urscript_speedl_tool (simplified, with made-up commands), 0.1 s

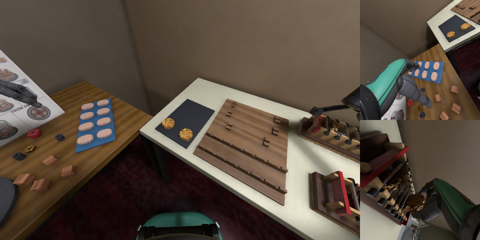R 662 315 244, 62 60 -51, 64 0 77, 33, tips 16 14 125, 15 78 125, 6 44 67, -10 42 59, -22 41 53. L -403 204 191, 1 100 0, -41 0 -91, 96, tips 15 12 123, 21 -106 124, 4 -106 125, -13 -107 122, -28 -104 102. Base. Camera 424, 0 74 67, 100 0 0

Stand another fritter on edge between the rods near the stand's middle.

right: speedl(in_tool([0.011, 0.001, 0.002, -0.01, -0.10, 0.02]), a=5)
right: rq_move(209)
right: set_thumb([0.000, 0.000, 0.000])
right: set_index([0.000, 0.000, 0.000])
right: set_middle([0.000, 0.000, 0.000])
right: set_ring([0.000, 0.000, 0.000])
right: set_little([0.000, 0.000, 0.000])
left: speedl(in_tool([0.000, 0.000, 0.000, 0.00, 0.00, 0.00]), a=5)
left: rq_move(0)
left: set_thumb([0.000, 0.000, 0.000])
left: set_index([0.000, 0.000, 0.000])
left: set_middle([0.000, 0.000, 0.000])
left: set_ring([0.000, 0.000, 0.000])
left: set_little([0.000, 0.000, 0.000])
set_base([0.000, 0.000, 0.00])
